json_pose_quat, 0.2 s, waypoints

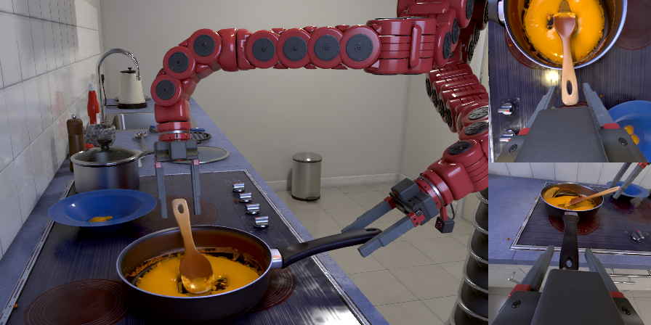R 130 528 978, 62 57 -53, 68 -73 0, 62. L 460 610 989, -23 20 -95, 65 76 0, 54. Camera -96 1245 1315, 52 -81 -26, -84 -54 0
{"right": {"position": [0.130, 0.528, 0.978], "rotation": [0.177, -0.816, -0.319, -0.449], "gripper": 0.062}, "left": {"position": [0.460, 0.610, 0.989], "rotation": [0.145, -0.341, -0.927, -0.055], "gripper": 0.054}}

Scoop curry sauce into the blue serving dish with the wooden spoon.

{"right": {"position": [0.128, 0.528, 0.984], "rotation": [0.177, -0.815, -0.319, -0.450]}, "left": {"position": [0.461, 0.609, 0.996]}}
